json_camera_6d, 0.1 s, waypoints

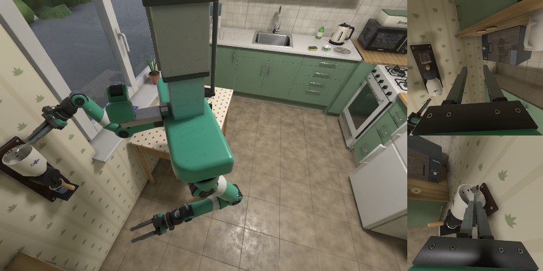R -701 17 743, -69 71 -13, -72 -69 5, 8. L -307 438 801, -93 33 -15, 35 70 -62, 38. Base. Camera 1174, 0 -67 -75
{"right": {"position": [-0.701, 0.017, 0.743], "rotation": [0.056, -0.125, -0.991, -0.718, -0.694, 0.047], "gripper": 0.008}, "left": {"position": [-0.307, 0.438, 0.801], "rotation": [0.097, 0.635, 0.766, 0.349, 0.699, -0.624], "gripper": 0.038}, "base": [0.000, 0.000, 0.000]}

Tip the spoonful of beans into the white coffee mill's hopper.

{"right": {"position": [-0.700, 0.018, 0.742], "rotation": [0.131, -0.026, -0.991, -0.672, -0.738, -0.069], "gripper": 0.000}, "left": {"position": [-0.307, 0.437, 0.801], "rotation": [0.096, 0.635, 0.766, 0.349, 0.700, -0.624], "gripper": 0.038}, "base": [0.000, 0.000, 0.000]}
